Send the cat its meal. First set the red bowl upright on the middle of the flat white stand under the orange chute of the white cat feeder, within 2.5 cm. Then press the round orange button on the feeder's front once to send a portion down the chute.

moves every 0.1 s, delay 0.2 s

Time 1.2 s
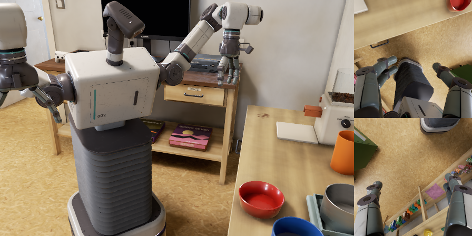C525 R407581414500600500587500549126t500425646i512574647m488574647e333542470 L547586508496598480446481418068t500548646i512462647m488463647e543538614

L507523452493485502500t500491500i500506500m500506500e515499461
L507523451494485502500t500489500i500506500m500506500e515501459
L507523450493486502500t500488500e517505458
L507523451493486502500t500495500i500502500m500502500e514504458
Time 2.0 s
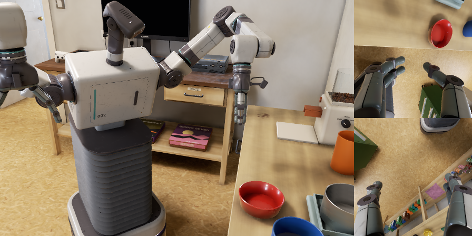C525 R407581415500600500587500549126t500425646i512574647m488574647e333542470 L554607465501593463487464408032t500527645i512478646m488478646e555541583

L506526453493485502500t500499500i500498500m500498500e512522456
L506529458493486502500m500496501e512526460
L505532466494487502500e510526466
L503531476495489501500e508523474
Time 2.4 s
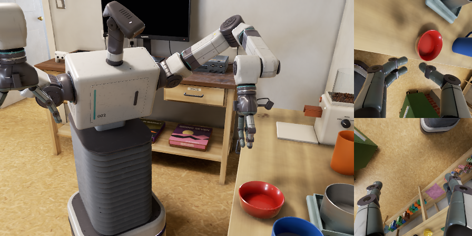C525 R407581414500600500587500549126t500425646i512574647m488574647e333542470 L556618448505590457505457410028t500523645i512478646m488478646e560549566

L502527485496491501500e505517480
L501517492496494501500
hold
hold
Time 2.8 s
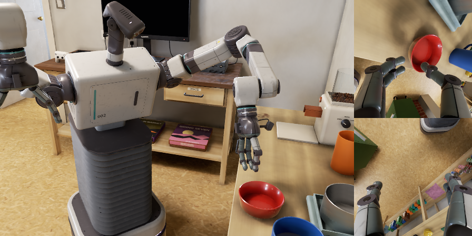C525 R407581414500600500587500549126t500425646i512574647m488574647e333542470 L558629440509588453517452414032t500525645i512476646m488476647e563556559

hold
hold
L500499501
hold
L500497502
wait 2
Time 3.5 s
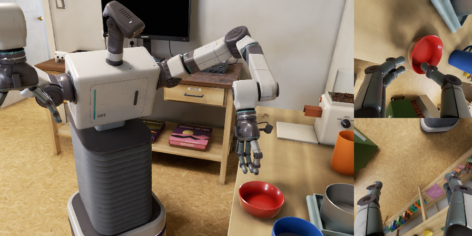C525 R407581414500600500587500549126t500425646i512574647m488574647e333542470 L558629440510587452518451414032t500525645i512476646m488476647e563556559

hold
L500507497t500497500i500502500m500503500e502509491
L501516494t500496500i500504500m500505500e504516486
L501522492t500496500m500505500e503516484
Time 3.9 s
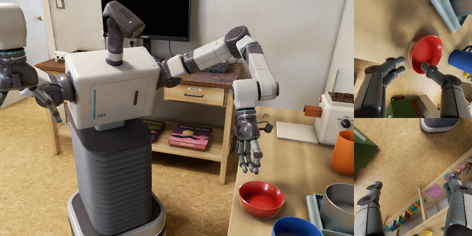C525 R407581414500600500587500549126t500425646i512574647m488574647e333542470 L558629440510587452518451414032t500525645i512476646m488476647e563556559

L501520492t500496500i500504500m500505500e501513484
L500517493t500496500i500504500m500505500e501513485
L500512495500500499500t500496500i500504500m500505500e502513489
L500506498t500496500i500504500m500505500
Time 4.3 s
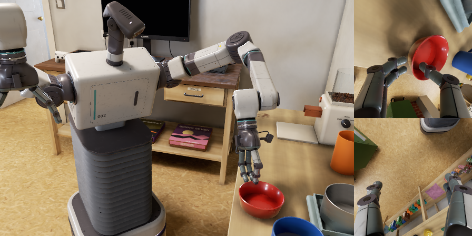C525 R407581414500600500587500549126t500425646i512574647m488574647e333542470 L558639436510588453518452414021t500520645i512481646m488482647e564562554

L500502500t500496500i500504500m500505500
Lt500496500i500504500m500505500
Lt500496500i500504500m500505500
Lt500496500i500504500m500505500
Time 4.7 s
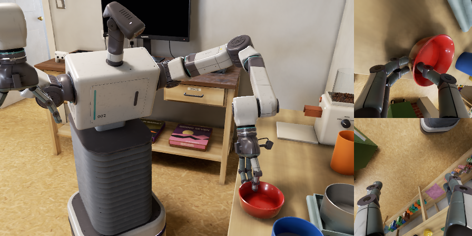C525 R407581414500600500587500549126t500425646i512574647m488574647e333543470 L559641435510588453517452414011t500515645i512485646m488488647e564563553

Lt500496500i500504500m500503499
Lt500496500i500504500m500500499
Lt500496500i500504500
Lt500496500i500504500
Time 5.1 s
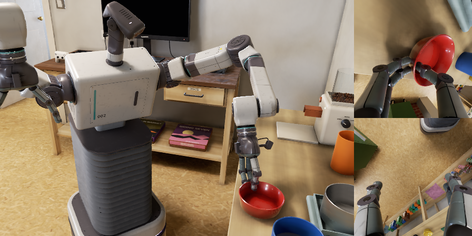C525 R407581414500600500587500549126t500425646i512574647m488574647e333543470 L559641435510588453517452414002t500510645i512490646m488490647e564563553

L500497501t500499500i500501500m500501500
L500490501t500492496i500507497m500507498e501503499
L500483501t500484491i500514493m500514494e501502500
L500476501t500478486i500519490m500518491e500499501
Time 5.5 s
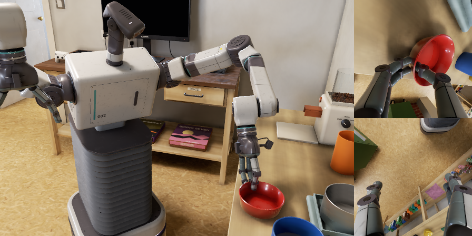C525 R407581414500600500587500549126t500425646i512574647m488574647e333543470 L559640435510588453517452414001t500508646i512490647m488490646e565563553

L499475501m500517492
L499481501t500477486i500519491m500518492
Lt500477486i500520490m500519491
hold
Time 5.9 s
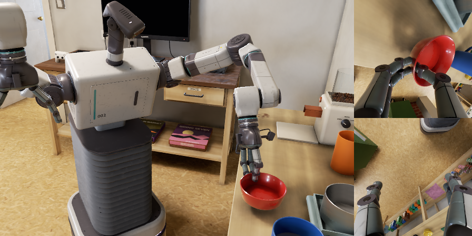C525 R407581415500600500587500549126t500425646i512574647m488574647e333542470 L558632435510588453517452414000t500507644i512492646m488492646e564562555

hold
L506497514499496500500
L512497527499492500500
L518497539500489501500
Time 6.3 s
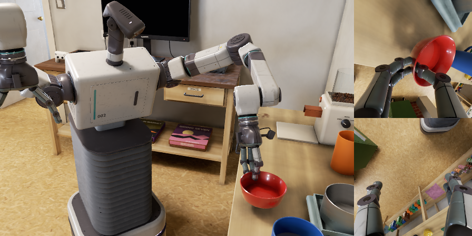C525 R407581414500600500587500549126t500425646i512574647m488574647e333542470 L560632438512588453521452415000t500507644i512492646m488492646e565561556

L522498545500488501500
L525498550500486500500e509504540
L526498553500485500500
L526498554501485500500
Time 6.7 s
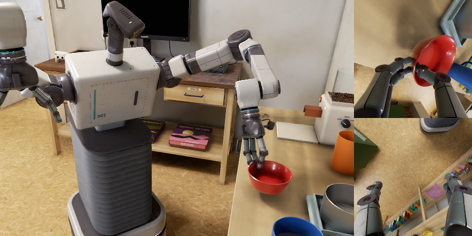C525 R407581415500600500587500549126t500425646i512574647m488574647e333542470 L568632454518588455534452419000t500507644i512492646m488492646e568560572

L525498553501485501500
L525498552501485501500
L526498552501485500500
L526498553501485500500e502531542
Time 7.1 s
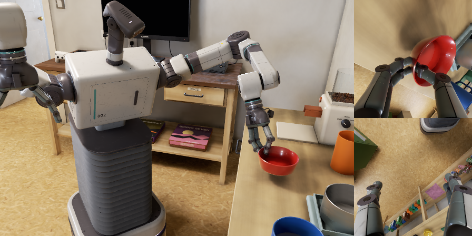C525 R407581415500600500587500549126t500425646i512574647m488574647e333542470 L579632475526588461550453428000t500507644i512492646m488492646e570566592

L526497553501485500500e501539540
L526498553501484500500e499547538
L526497553501484500500
L525498552501485500500
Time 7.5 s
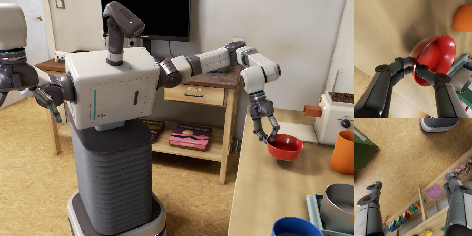C525 R407581415500600500587500549126t500425646i512574647m488574647e333542470 L590631497533589467565454440000t500507644i512492646m488492646e570583611

L526497553501485500500
L525498553501485500500e486559515
L526498553501484500500
L527499552502484499500
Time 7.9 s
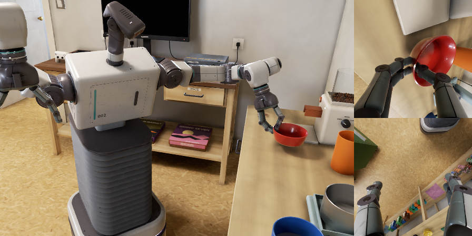C525 R407581415500600500587500549126t500425646i512574647m488574647e333543470 L601631521538589476578455457000t500507644i512492646m488492646e565613620

L528500546502486499500
L527501538502488500500
R499499500 L524503528501490500500
L518505518501493499500
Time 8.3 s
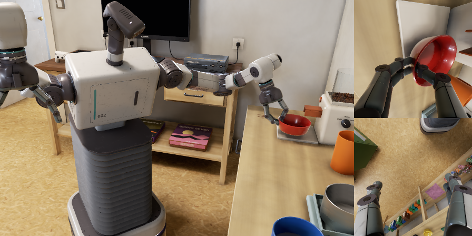C525 R407581415500600500587500549126t500425646i512574647m488574647e333543470 L611632536541590484584455470000t500507644i512492646m488492646e559625624

L511508511501495499500
L504509506
L500509503
L499505501
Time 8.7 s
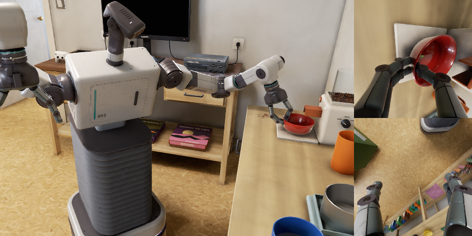C525 R407581414500600500587500549126t500425646i512574647m488574647e333542470 L617636542543590488586456476000t500507644i512492646m488492646e557627625

hold
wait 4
L498497500
hold
hold
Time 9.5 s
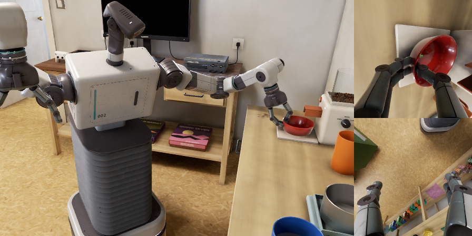C525 R407581414500600500587500549126t500425646i512574647m488574647e333542470 L617638542543590488586456476000t500507644i512492646m488492646e557628625

hold
Lt500511500i500491499m500491499
Lt500518503i500492499m500492499
Lt500524506i500492499m500492499
Lt500525504i500490500m500491500
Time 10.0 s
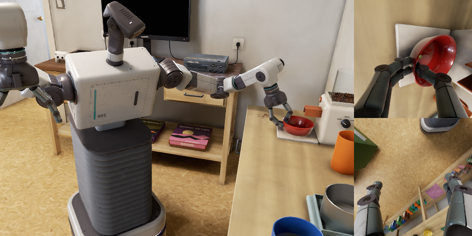C525 R407581414500600500587500549126t500425646i512574647m488574647e333542470 L617638542543590488586455476007t500513644i512488645m488489644e557628625

Lt500525501i500496501m500496501
Lt500524500i500499502m500499502
Li500502502
Lt500512500m500502501
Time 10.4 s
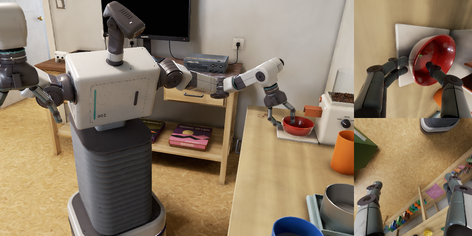C525 R407581414500600500587500549126t500425646i512574647m488574647e333542470 L617638542543589488586455476048t500547649i512481646m488482646e557628625

Lt500510500
Lt500509499i500501500
Lt500508499
Lt500508499
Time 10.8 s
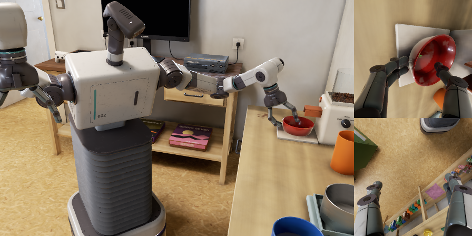C525 R407581414500600500587500549126t500425646i512574647m488574647e333542470 L617638542543589488586455476058t500558649i512483647m488484646e557628625

L498497501t500507499
L492490503499500496500t500506499
L487481505498500492500t500506499
L487473509496500488500t500506499
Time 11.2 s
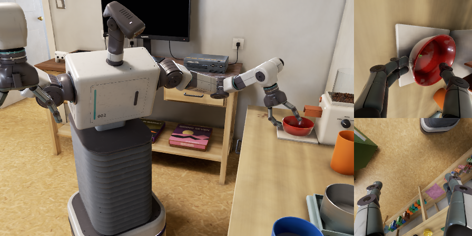C525 R407581414500600500587500549126t500425646i512574647m488574647e333542470 L616637542544589487585454476066t500567648i512483647m488484646e556629626

L494471513495500485500t500506499
L511477518495500483500t500507498
L527486521496500484500
L537493516497500487500
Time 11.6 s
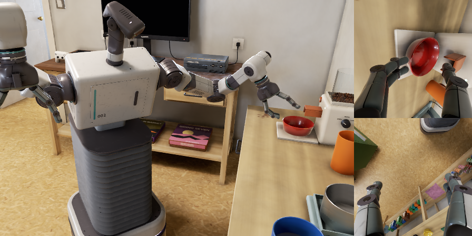C525 R407581414500600500587500549126t500425646i512574647m488574647e333542470 L615626547562577482574436480074t500575646i512483647m488484646e550636629

L540496509498500490500
L534498502
L524499498499500498500
L512499497
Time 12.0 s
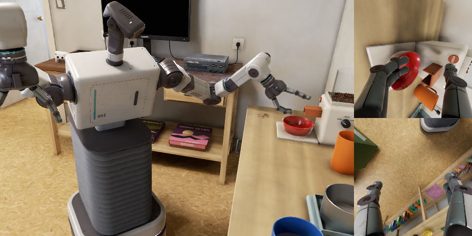C525 R407581414500600500587500549126t500425646i512574647m488574647e333542470 L631625551571567480565426481077t500578645i512483647m488484646e548638629

hold
hold
hold
hold
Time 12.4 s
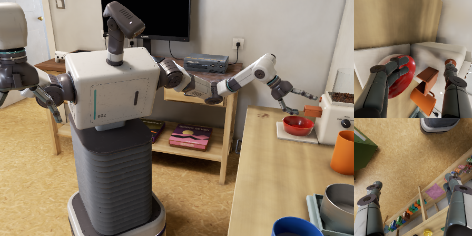C525 R407581414500600500587500549126t500425646i512574647m488574647e333542470 L634625550572567480564426482077t500578645i512483647m488484646e549637629

L503499500
L506499499
L507499498
L506498499
L505498499
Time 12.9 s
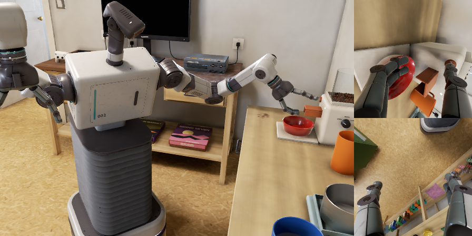C525 R407581414500600500587500549126t500425646i512574647m488574647e333542470 L636625550572567480564426482077t500578645i512483647m488484646e550636628

Lt500503498
L496498502t500507496
L488498504t500512493
L476496507t500513492
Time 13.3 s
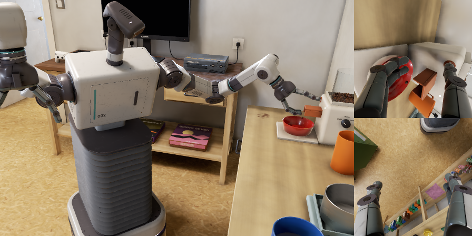C525 R407581415500600500587500549126t500425646i512574647m488574647e333542470 L637625549572566480564425482076t500577645i512483647m488484646e550636628

L466492510t500503498
L460483512t500494504
L461476512t500490506
L467473510t500492505
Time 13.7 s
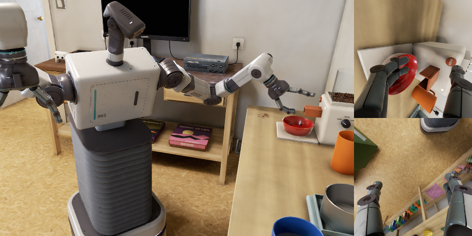C525 R407581414500600500587500549126t500425646i512574647m488574647e333542470 L627623552572567480564425482087t500588639i512483647m488484646e545640630

L474473508t500495502
L481477506
L488484504
L494490502
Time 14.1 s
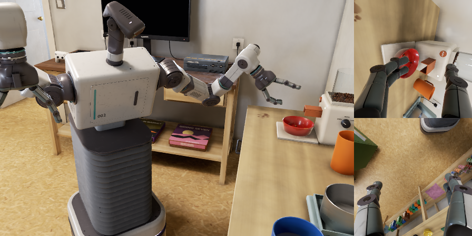C525 R407581414500600500587500549126t500425646i512574647m488574647e333542470 L614613556572566479564425482077t500578645i512483647m488484646e546639630

hold
hold
hold
hold
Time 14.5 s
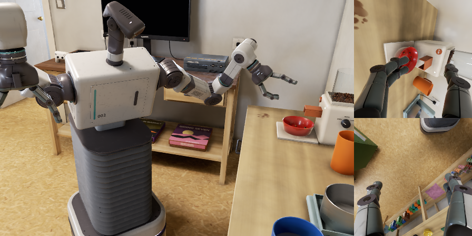C525 R407581414500600500587500549126t500425646i512574647m488574647e333542470 L612610557572567480564426482077t500578644i512483647m488484646e547638630

hold
hold
hold
hold
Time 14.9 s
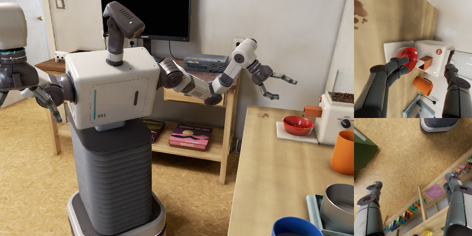C525 R407581414500600500587500549126t500425646i512574647m488574647e333542470 L612610557572567480564426482077t500578644i512483647m488484646e547638630

hold
hold
hold
hold
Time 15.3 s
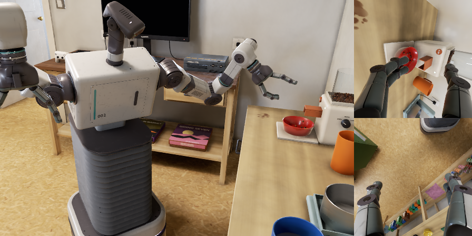C525 R407581414500600500587500549126t500425646i512574647m488574647e333542470 L612610557572567480564426482077t500578644i512483647m488484646e547638630

hold
hold
hold
hold
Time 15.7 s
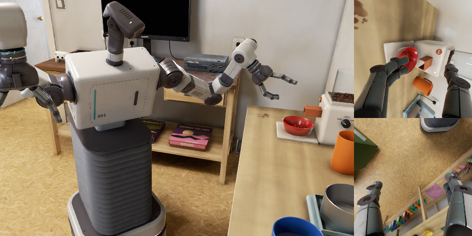C525 R407581414500600500587500549126t500425646i512574647m488574647e333542470 L612610557572567480564426482077t500578644i512483647m488484646e547638630

hold
hold
hold
hold
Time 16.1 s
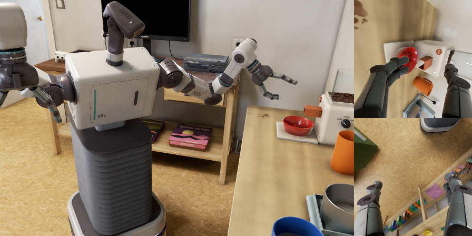C525 R407581414500600500587500549126t500425646i512574647m488574647e333542470 L612610557572567480564426482077t500578644i512483647m488484646e547638630

hold
hold
hold
hold
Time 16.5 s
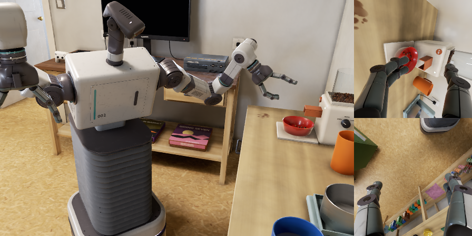C525 R407581414500600500587500549126t500425646i512574647m488574647e333542470 L612610557572567480564426482077t500578644i512483647m488484646e547638630

done
